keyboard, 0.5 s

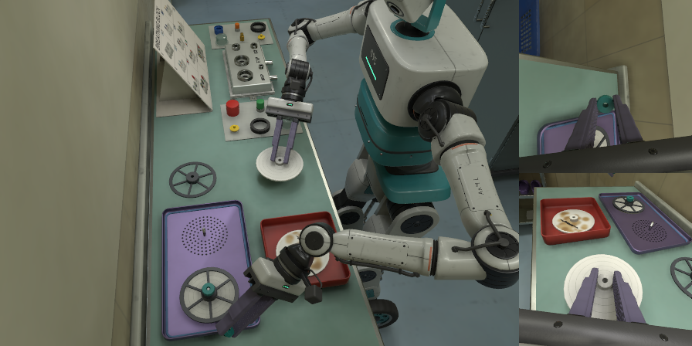R 55 858 820, -21 60 -77, -96 1 26, 26. L -64 833 326, -67 62 -41, -61 -78 -18, 27. Camera 1813, 0 75 67, 100 0 0

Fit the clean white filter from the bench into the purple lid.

R> a46 r2 s50 e7 x6 L> x9
